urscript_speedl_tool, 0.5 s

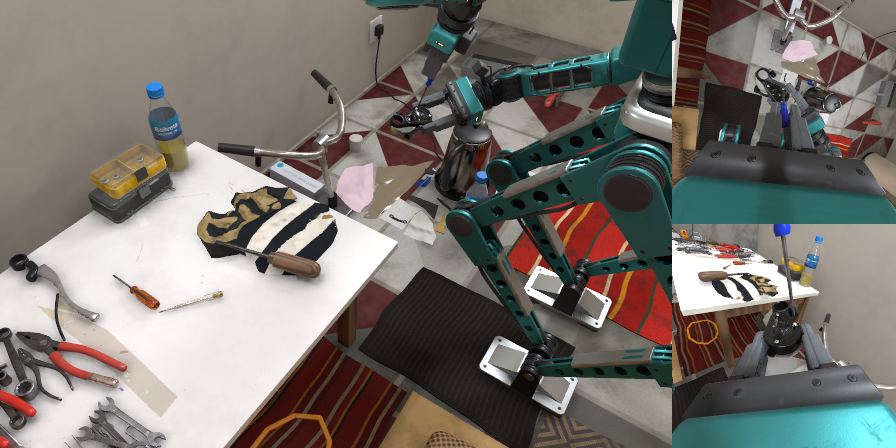R 186 672 973, -94 24 -25, -32 -38 87, 48. L 186 528 937, -15 93 34, 50 -23 84, 13. Camera 771, -1 72 69, 100 1 0

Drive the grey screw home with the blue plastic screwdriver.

speedl(in_tool([0.000, 0.000, 0.000, 0.00, 0.00, 0.00]), a=5) # right
rq_move(151) # right
speedl(in_tool([-0.005, -0.009, 0.001, 0.01, 0.01, -1.92]), a=5) # left
rq_move(243) # left
